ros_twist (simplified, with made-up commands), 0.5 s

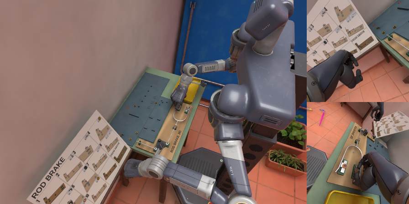R 312 -88 19, 1 1 -100, 18 98 1, 7, tips 18 30 107, 18 60 108, 7 45 63, -10 41 56, -22 42 51. L 361 396 65, 0 0 -100, -100 1 0, 3, tips 18 -34 106, 18 -60 108, 7 -44 74, -10 -40 66, -22 -39 60. Base. Camera 138 705 1005, 26 -59 -76, -92 -39 0

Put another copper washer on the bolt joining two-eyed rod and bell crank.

right_twist: {linear: {x: 0.000, y: 0.000, z: 0.000}, angular: {x: 0.00, y: 0.00, z: 0.00}}
right_gripper: {position: 0.014}
right_thumb: {thumb_x: 0.000, thumb_y: -0.001, thumb_z: -0.003}
right_index: {index_x: -0.002, index_y: 0.009, index_z: 0.000}
right_middle: {middle_x: 0.000, middle_y: -0.003, middle_z: 0.021}
right_ring: {ring_x: 0.000, ring_y: -0.001, ring_z: 0.012}
right_little: {little_x: 0.000, little_y: -0.005, little_z: 0.015}
left_twist: {linear: {x: 0.000, y: 0.000, z: 0.000}, angular: {x: 0.00, y: 0.00, z: 0.00}}
left_gripper: {position: 0.003}
left_thumb: {thumb_x: 0.000, thumb_y: 0.000, thumb_z: 0.000}
left_index: {index_x: 0.000, index_y: 0.000, index_z: 0.000}
left_middle: {middle_x: 0.000, middle_y: 0.000, middle_z: 0.000}
left_ring: {ring_x: 0.000, ring_y: 0.000, ring_z: 0.000}
left_little: {little_x: 0.000, little_y: 0.000, little_z: 0.000}
cmd_vel: {linear: {x: 0.000, y: 0.000}, angular: {z: 0.000}}
